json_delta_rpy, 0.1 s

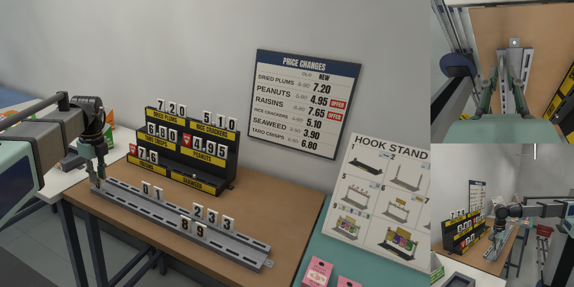R 384 -568 68, 0 0 -100, -1 -100 0, 20. Base. Camera -296 -53 612, 41 -78 -46, -87 -49 5

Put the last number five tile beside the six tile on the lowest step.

{}
